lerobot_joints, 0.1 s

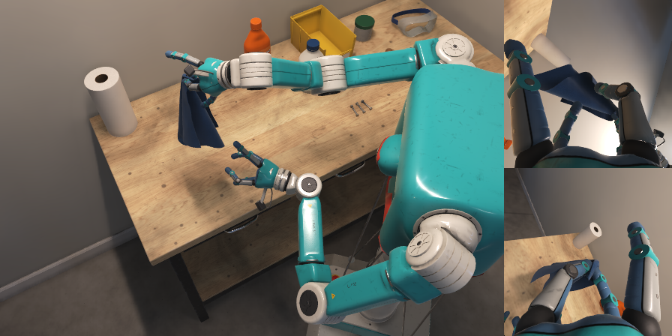R joints 89 -3 -23 62 -7 -97 140, 639 9 1361, 87 -17 -47, -20 -98 -1, 0, tips 0 -1 124, 75 0 123, 0 11 124, -75 0 122. L joints 35 19 -57 108 -49 -70 -15, 531 59 1128, 99 -6 9, 6 100 -1, 30, tips 0 22 123, 95 0 110, 0 -22 123, -95 0 110. Torso joints 570. Camera 240 684 2070, 20 -54 -82, -96 -29 -5
{"right_j1.pos": 89.4, "right_j2.pos": -3.1, "right_j3.pos": -22.7, "right_j4.pos": 61.6, "right_j5.pos": -6.6, "right_j6.pos": -96.9, "right_j7.pos": 139.8, "right_grip.pos": 0, "right_thumb_x.pos": 0.0, "right_thumb_y.pos": -1.5, "right_thumb_z.pos": 124.0, "right_index_x.pos": 74.7, "right_index_y.pos": 0.0, "right_index_z.pos": 122.6, "right_middle_x.pos": 0.0, "right_middle_y.pos": 10.8, "right_middle_z.pos": 124.4, "right_ring_x.pos": -75.2, "right_ring_y.pos": 0.0, "right_ring_z.pos": 121.8, "left_j1.pos": 34.7, "left_j2.pos": 18.7, "left_j3.pos": -56.6, "left_j4.pos": 108.4, "left_j5.pos": -49.3, "left_j6.pos": -69.8, "left_j7.pos": -14.8, "left_grip.pos": 24, "left_thumb_x.pos": 0.0, "left_thumb_y.pos": 22.0, "left_thumb_z.pos": 123.0, "left_index_x.pos": 95.0, "left_index_y.pos": 0.0, "left_index_z.pos": 109.7, "left_middle_x.pos": 0.0, "left_middle_y.pos": -21.7, "left_middle_z.pos": 123.3, "left_ring_x.pos": -95.0, "left_ring_y.pos": 0.0, "left_ring_z.pos": 109.7, "t1.pos": 570.4}

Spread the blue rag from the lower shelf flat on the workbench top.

{"right_j1.pos": 89.4, "right_j2.pos": -3.1, "right_j3.pos": -22.7, "right_j4.pos": 61.6, "right_j5.pos": -6.6, "right_j6.pos": -96.9, "right_j7.pos": 139.8, "right_grip.pos": 0, "right_thumb_x.pos": 0.0, "right_thumb_y.pos": 16.9, "right_thumb_z.pos": 111.8, "right_index_x.pos": 74.5, "right_index_y.pos": 0.0, "right_index_z.pos": 122.7, "right_middle_x.pos": 0.0, "right_middle_y.pos": -15.4, "right_middle_z.pos": 107.0, "right_ring_x.pos": -75.0, "right_ring_y.pos": 0.0, "right_ring_z.pos": 122.5, "left_j1.pos": 38.3, "left_j2.pos": 16.8, "left_j3.pos": -55.0, "left_j4.pos": 103.0, "left_j5.pos": -49.8, "left_j6.pos": -67.3, "left_j7.pos": -13.1, "left_grip.pos": 24, "left_thumb_x.pos": 0.0, "left_thumb_y.pos": 22.2, "left_thumb_z.pos": 123.1, "left_index_x.pos": 95.9, "left_index_y.pos": 0.0, "left_index_z.pos": 108.6, "left_middle_x.pos": 0.0, "left_middle_y.pos": -21.3, "left_middle_z.pos": 122.7, "left_ring_x.pos": -95.9, "left_ring_y.pos": 0.0, "left_ring_z.pos": 108.6, "t1.pos": 570.4}
